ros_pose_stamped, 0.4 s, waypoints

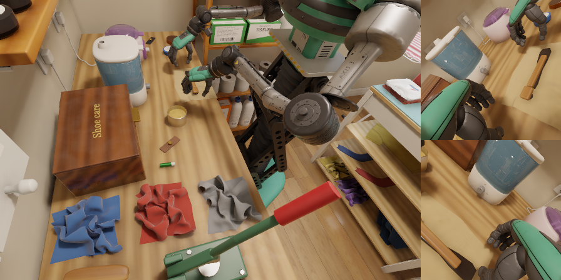R 367 -301 60, -1 0 -100, 98 19 -1, 43, tips 15 18 124, 21 76 125, 4 76 125, -12 77 122, -28 78 109. L 343 -58 85, 7 -6 -100, -83 55 -9, 44, tips 15 -17 124, 21 -76 125, 4 -76 125, -13 -77 122, -28 -79 109. Base. Camera 492 596 614, -21 -59 -78, -97 22 10
right_pose: {position: {x: 0.3673, y: -0.3014, z: 0.0602}, orientation: {x: -0.636, y: -0.772, z: 0.004, w: 0.005}}
right_gripper: {position: 0.0433}
right_thumb: {thumb_x: 0.0148, thumb_y: 0.0177, thumb_z: 0.1241}
right_index: {index_x: 0.0208, index_y: 0.0761, index_z: 0.1254}
right_middle: {middle_x: 0.0037, middle_y: 0.0759, middle_z: 0.1250}
right_ring: {ring_x: -0.0124, ring_y: 0.0767, ring_z: 0.1217}
right_little: {little_x: -0.0275, little_y: 0.0784, little_z: 0.1090}
left_pose: {position: {x: 0.3427, y: -0.0580, z: 0.0853}, orientation: {x: -0.473, y: 0.880, z: -0.043, w: 0.017}}
left_gripper: {position: 0.0436}
left_thumb: {thumb_x: 0.0152, thumb_y: -0.0174, thumb_z: 0.1244}
left_index: {index_x: 0.0212, index_y: -0.0760, index_z: 0.1252}
left_middle: {middle_x: 0.0040, middle_y: -0.0760, middle_z: 0.1254}
left_ring: {ring_x: -0.0127, ring_y: -0.0768, ring_z: 0.1216}
left_little: {little_x: -0.0276, little_y: -0.0789, little_z: 0.1090}
base: {forward: 0.0000, left: 0.0000, turn_left: 0.000}

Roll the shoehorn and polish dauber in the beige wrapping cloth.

right_pose: {position: {x: 0.3745, y: -0.3153, z: 0.0534}, orientation: {x: -0.636, y: -0.771, z: 0.004, w: 0.004}}
right_gripper: {position: 0.0432}
right_thumb: {thumb_x: 0.0149, thumb_y: 0.0176, thumb_z: 0.1241}
right_middle: {middle_x: 0.0038, middle_y: 0.0760, middle_z: 0.1249}
right_ring: {ring_x: -0.0123, ring_y: 0.0767, ring_z: 0.1216}
right_little: {little_x: -0.0275, little_y: 0.0786, little_z: 0.1090}
left_pose: {position: {x: 0.3582, y: -0.0823, z: 0.0656}, orientation: {x: -0.598, y: 0.802, z: -0.014, w: 0.009}}
left_gripper: {position: 0.0438}
left_thumb: {thumb_x: 0.0153, thumb_y: -0.0172, thumb_z: 0.1245}
left_middle: {middle_x: 0.0040, middle_y: -0.0761, middle_z: 0.1254}
left_ring: {ring_x: -0.0127, ring_y: -0.0769, ring_z: 0.1216}
left_little: {little_x: -0.0276, little_y: -0.0791, little_z: 0.1090}
base: {forward: 0.0000, left: 0.0001, turn_left: 0.000}
